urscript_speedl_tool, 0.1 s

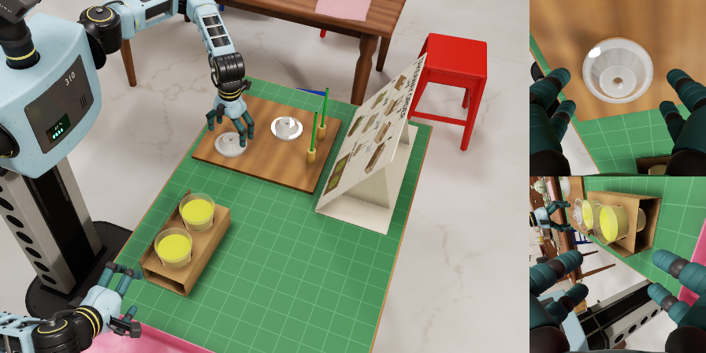R -247 948 502, 30 57 76, -20 82 -54, 59, tips 19 -38 120, 19 38 120, -19 38 120, -19 -38 120. L -73 1054 1047, -1 100 0, 83 0 -56, 90, tips 18 54 131, 19 -52 131, -19 -54 131, -19 54 132. Base. Camera 1125, 2 77 64, 100 -2 0

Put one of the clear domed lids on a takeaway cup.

speedl(in_tool([0.000, 0.000, 0.000, 0.00, 0.00, 0.00]), a=5) # right
rq_move(120) # right
set_thumb([0.000, 0.000, 0.000]) # right
set_index([0.000, 0.000, 0.000]) # right
set_middle([0.000, 0.000, 0.000]) # right
set_ring([0.000, 0.000, 0.000]) # right
speedl(in_tool([-0.005, -0.002, 0.121, 0.00, 0.00, 0.00]), a=5) # left
rq_move(66) # left
set_thumb([0.000, -0.055, 0.010]) # left
set_index([0.000, 0.055, 0.012]) # left
set_middle([0.000, 0.070, 0.012]) # left
set_ring([0.000, -0.070, 0.012]) # left
set_base([0.000, 0.000, 0.00])
